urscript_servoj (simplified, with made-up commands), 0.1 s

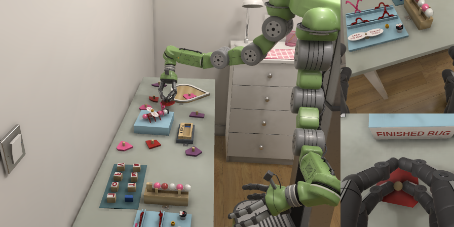R joints 36 35 26 30 87 -134 30, 572 -375 71, 13 62 -77, 98 -20 1, 0, tips 18 -4 146, 18 8 146, -18 13 147, -18 -12 147. L joints 76 11 35 59 115 -140 57, 388 564 139, 76 -40 -52, -48 -88 -3, 126, tips 18 74 147, 18 -74 147, -18 -74 147, -18 74 147. Torso joints 663. Base. Camera 648 1430 899, -5 -89 -45, -100 6 -1
right: servoj([0.6324, 0.6052, 0.4517, 0.5237, 1.5123, -2.3321, 0.5213])
right: rq_move(255)
right: set_thumb([0.018, -0.004, 0.146])
right: set_index([0.018, 0.008, 0.146])
right: set_middle([-0.018, 0.013, 0.147])
right: set_ring([-0.018, -0.012, 0.147])
left: servoj([1.3278, 0.1838, 0.6070, 1.0264, 2.0138, -2.4419, 1.0026])
left: rq_move(0)
left: set_thumb([0.018, 0.074, 0.147])
left: set_index([0.018, -0.074, 0.147])
left: set_middle([-0.018, -0.074, 0.147])
left: set_ring([-0.018, 0.074, 0.147])
set_torso([0.663])
set_base([0.000, 0.000, 0.0000])

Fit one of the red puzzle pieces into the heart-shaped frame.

right: servoj([0.6673, 0.5043, 0.5756, 0.5606, 1.5454, -2.3352, 0.6359])
right: set_thumb([0.018, -0.001, 0.145])
right: set_index([0.018, 0.003, 0.144])
right: set_middle([-0.018, 0.007, 0.144])
right: set_ring([-0.018, -0.005, 0.145])
set_base([0.000, 0.000, 0.0001])
